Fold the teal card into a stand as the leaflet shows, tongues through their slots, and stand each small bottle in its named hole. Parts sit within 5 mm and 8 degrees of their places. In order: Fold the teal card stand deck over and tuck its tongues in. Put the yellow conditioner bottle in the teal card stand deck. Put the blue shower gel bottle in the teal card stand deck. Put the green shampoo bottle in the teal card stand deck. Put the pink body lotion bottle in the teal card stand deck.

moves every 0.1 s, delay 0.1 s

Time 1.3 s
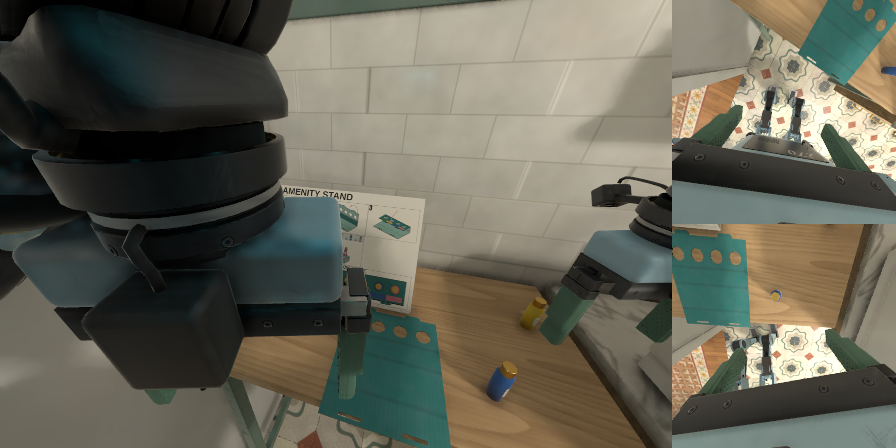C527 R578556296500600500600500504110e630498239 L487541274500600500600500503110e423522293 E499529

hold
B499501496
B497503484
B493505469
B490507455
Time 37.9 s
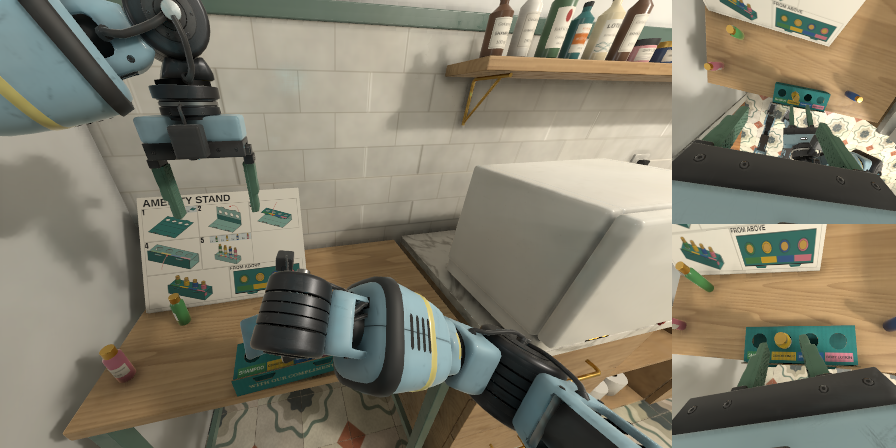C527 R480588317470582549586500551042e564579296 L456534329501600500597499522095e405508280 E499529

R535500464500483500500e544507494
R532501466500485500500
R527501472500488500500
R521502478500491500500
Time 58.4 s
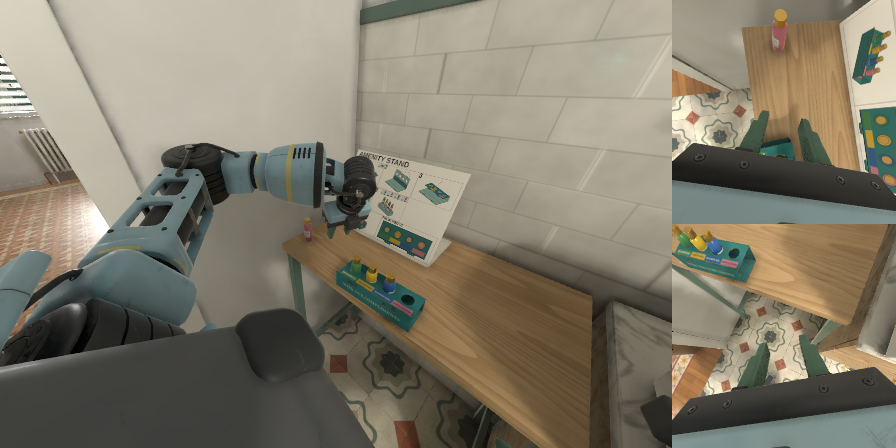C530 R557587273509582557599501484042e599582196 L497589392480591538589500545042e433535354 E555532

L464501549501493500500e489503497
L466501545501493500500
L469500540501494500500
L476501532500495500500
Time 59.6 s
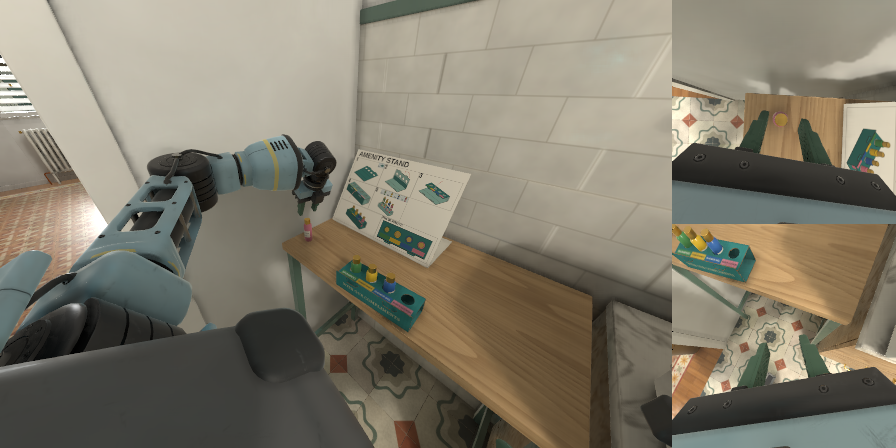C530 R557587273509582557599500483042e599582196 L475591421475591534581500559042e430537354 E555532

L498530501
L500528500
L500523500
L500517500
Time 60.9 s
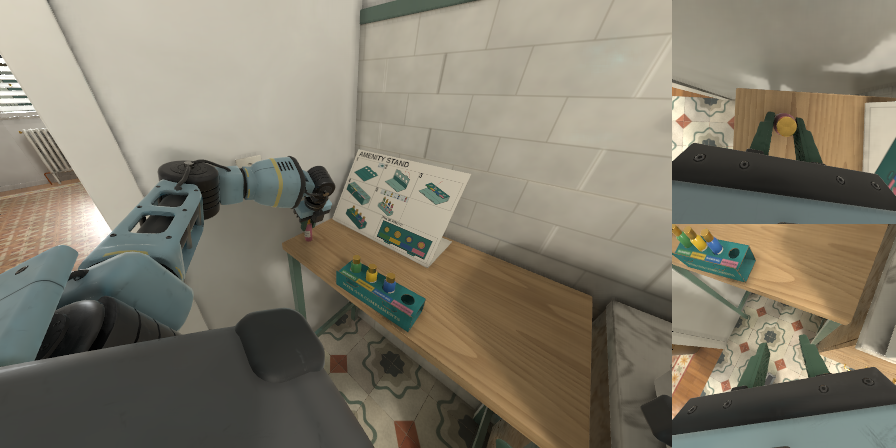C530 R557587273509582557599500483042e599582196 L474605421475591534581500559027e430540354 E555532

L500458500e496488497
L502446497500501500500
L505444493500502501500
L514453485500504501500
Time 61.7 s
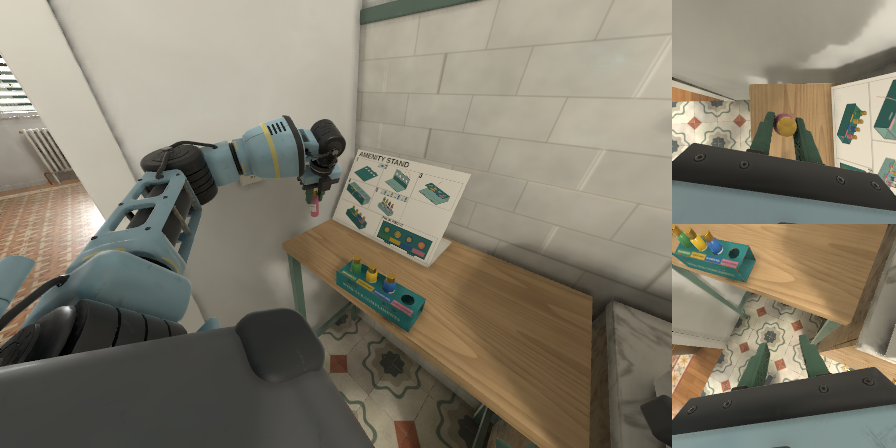C530 R557587273509582557599500483042e599582196 L486574407479590538587500549027e431532353 E555532

L542501453499509500500e516489502
L542502452499509500500
L542502452500508500500
L543501452500508500500
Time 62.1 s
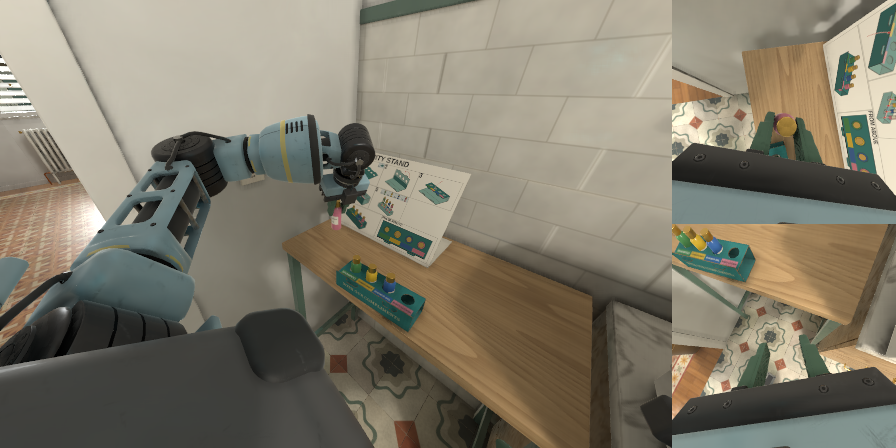C530 R557587273509582557599500483042e599582196 L505574387484590540593501537027e440527354 E555532

L543501452499509500500e533487501
L542502452499509500500e536486499
L541502452499509499500e540485496
L541505452499509499500
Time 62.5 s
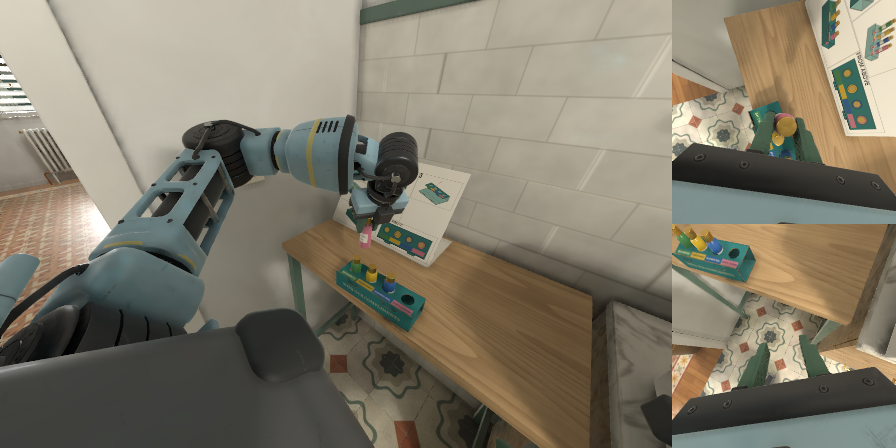C530 R557587273509582557599500483042e599582196 L523574366489590542597501524027e456521354 E555532

L540509454500509500500
L534520461500508500500
L526529470499506500500
L517531481499504499500
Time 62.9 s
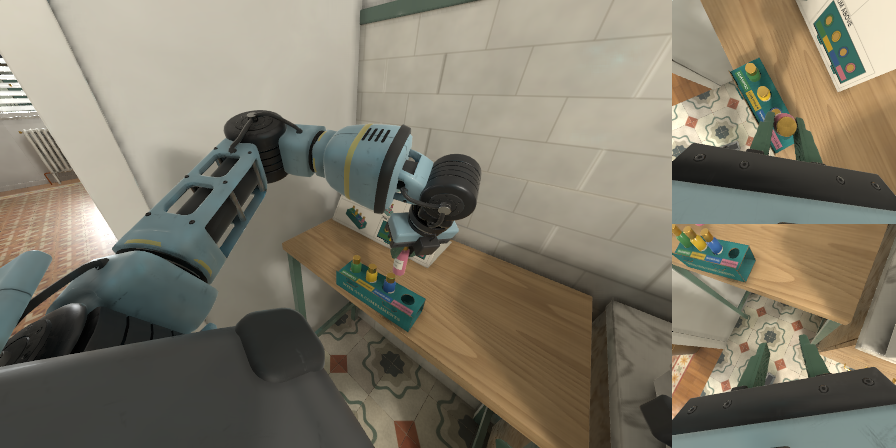C530 R557587273509582557599501483042e599582196 L539581348494590543599501512027e474521352 E555532

L510526490e514507498
L504515495500501500500
hold
hold
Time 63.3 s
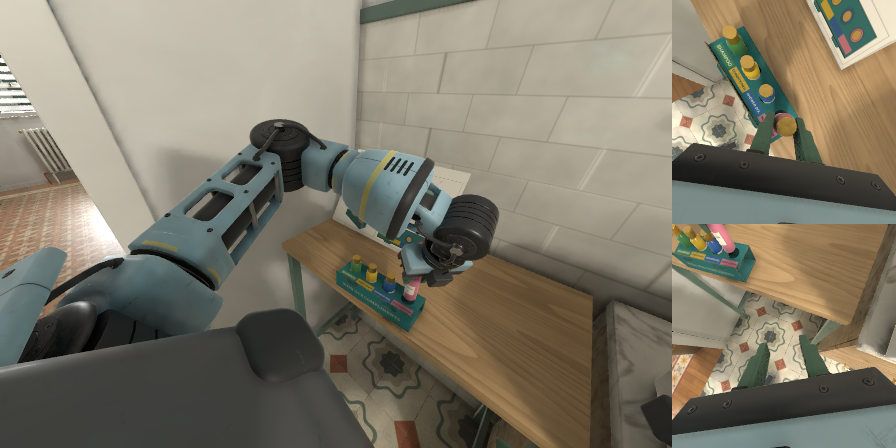C530 R557587273509582557599500483042e599582196 L543589343495590542600501509027e478523351 E555532

hold
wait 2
L500501503501500499500
L499504505
L499510504501500500500
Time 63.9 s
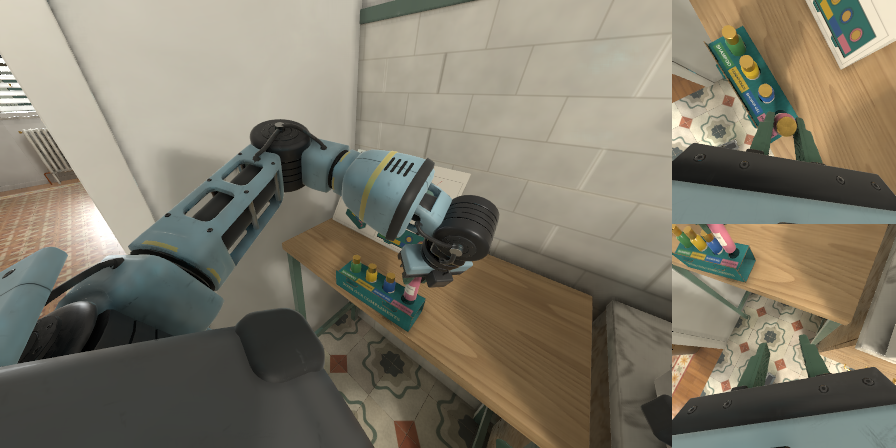C530 R557587273509582557599501484042e599582196 L543590344496590543600500509027e477524351 E555532

L500515502
L500518500
L500519500
L500519500
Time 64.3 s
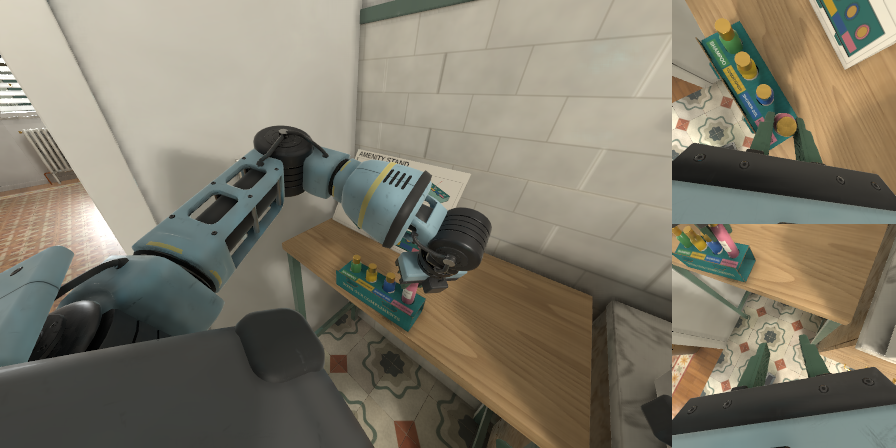C530 R557587273509582557599501483042e599582196 L543597345496590544600500509027e479527352 E555532

L500518500
L500515500
L501511500
L500506499
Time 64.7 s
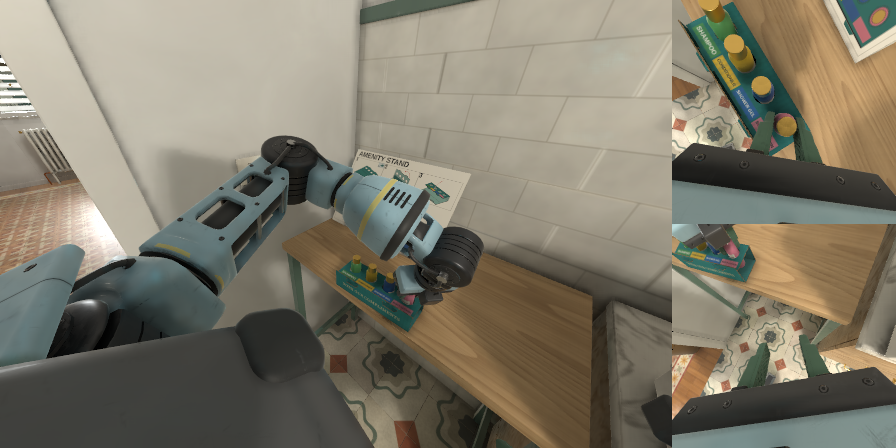C530 R557587273509582557599500483042e599582196 L543604345496590544600500509027e480531352 E555532

hold
hold
L500502500
L500500500500500500500
hold
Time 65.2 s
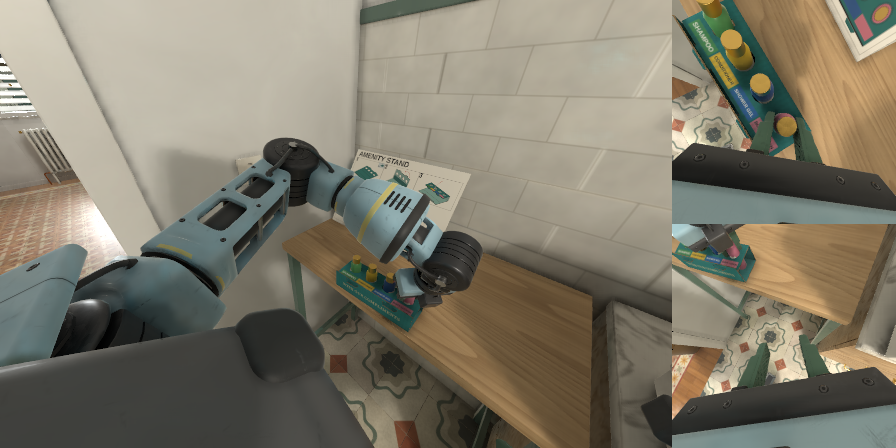C530 R557587273509582557599500483042e599582196 L543604345496590544600500509027e480531352 E555532

hold
hold
L500500500500500500515
hold
hold
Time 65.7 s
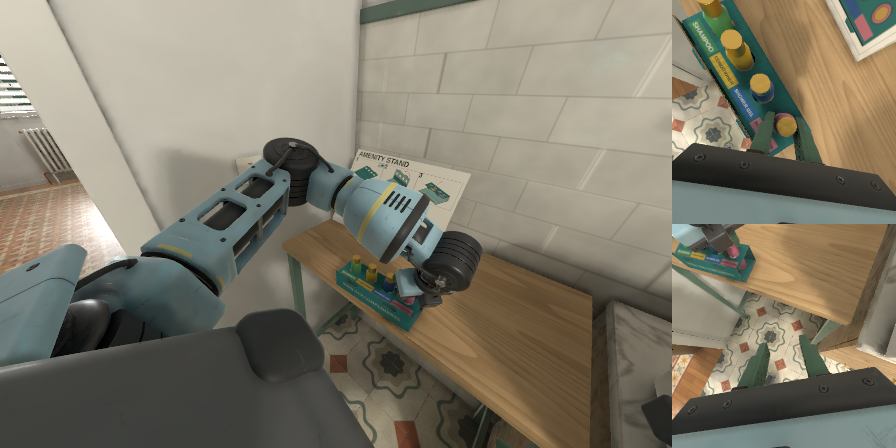C530 R557587273509582557599500483042e599582196 L543604345496590544600500509039e480531352 E555532

hold
L500499500
L500486500
L500470500499500500500
L498459496
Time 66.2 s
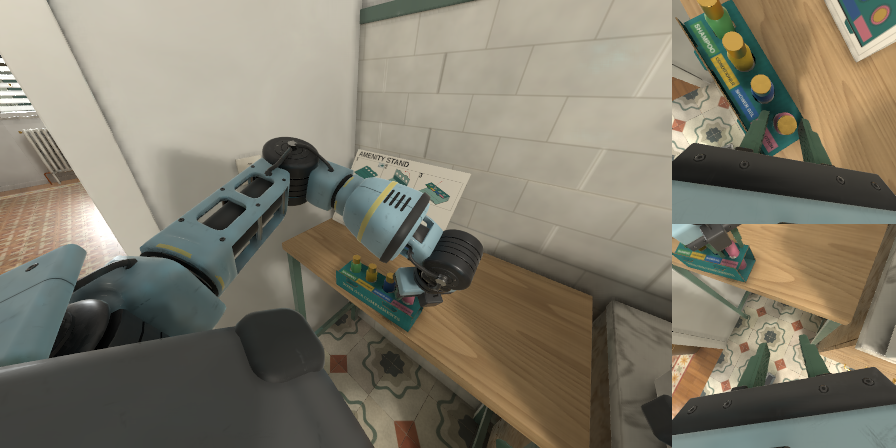C530 R557587273509582557599501483042e599582196 L543600345496590544600500509042e479528352 E555532

L495455490
L491461481
L487471474e497482495
L487479474e501485494
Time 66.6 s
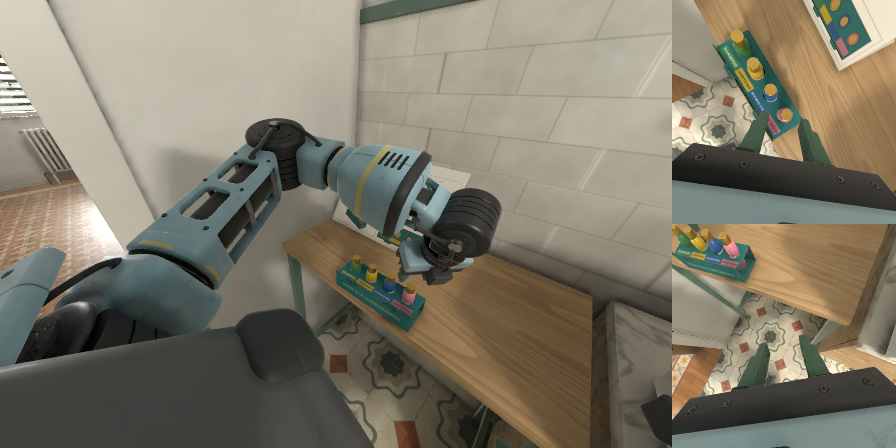C530 R557587273509582557599501484042e599582196 L540583339496590543600500509042e476520351 E555532

L490486479e501490496
L494493488e501493497
L498498496e500497499
hold
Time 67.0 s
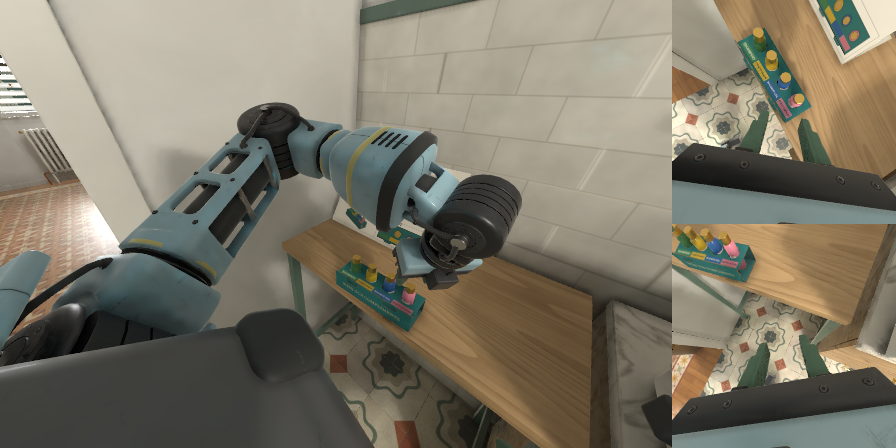C530 R557587273509582557599500484042e599582196 L536577331496590544600500509042e476517349 E555532

hold
hold
hold
hold
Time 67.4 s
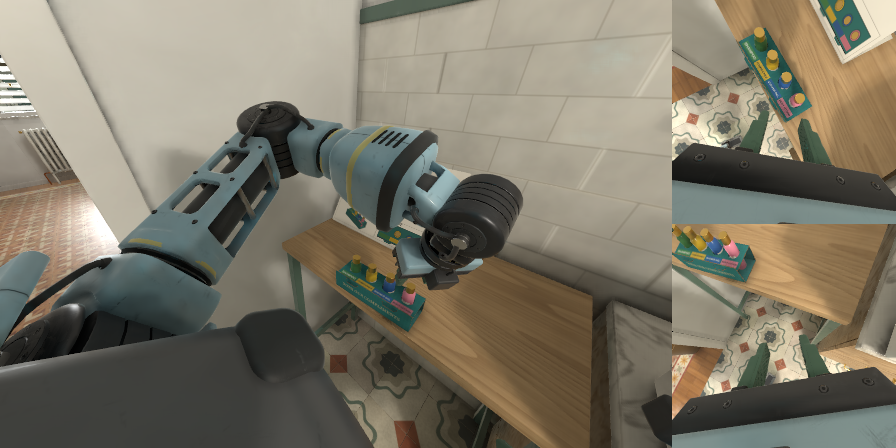C530 R557587273509582557599500483042e599582196 L536577331496590543600500509042e476516349 E555532

hold
hold
hold
hold
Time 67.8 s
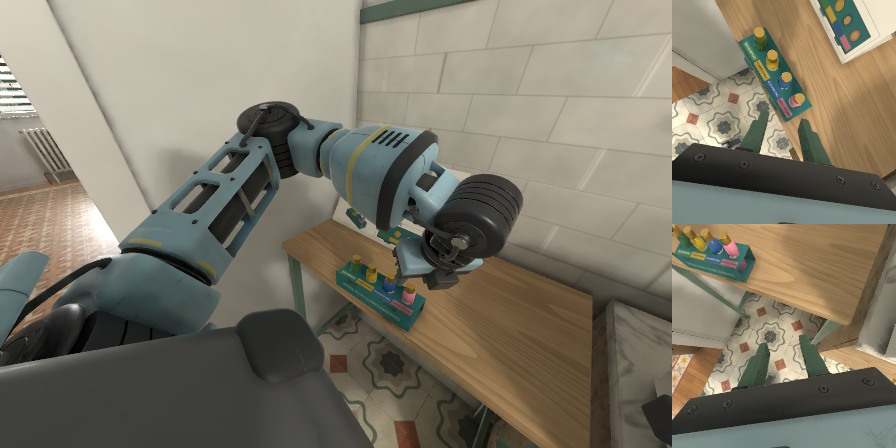C530 R557587273509582557599500483042e599582196 L536577331496590543600500509042e476516349 E555532

hold
hold
hold
hold
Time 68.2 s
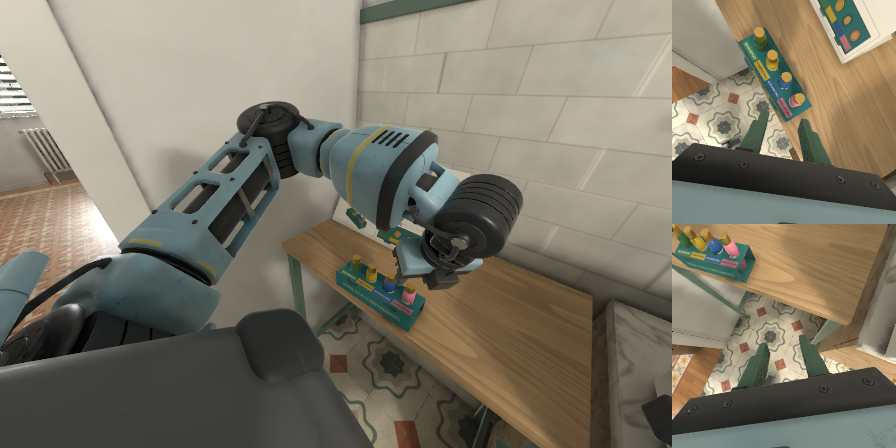C530 R557587273509582557599500483042e599582196 L536577331496590543600500509042e476516349 E555532

done
